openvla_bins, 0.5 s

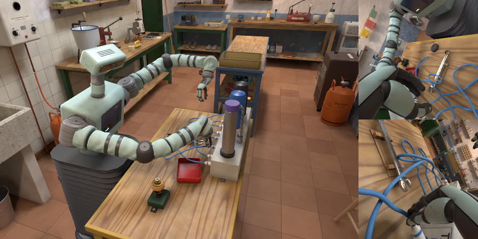R 150 129 1268, 26 85 47, 11 -50 86, 0, tips 14 32 106, 22 45 106, 2 43 107. L 136 -115 1382, 18 91 38, 62 -40 67, 22, tips 13 -22 104, 20 -57 105, 5 -57 105. Base. Camera 1662, -2 -86 -50

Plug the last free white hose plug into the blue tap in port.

129 128 127 128 128 128 77 127 108 129 129 143 128 128 143 129 128 128 128 128 128 128 69 128 128 128 128 128 128 128 128 128 128 128 128
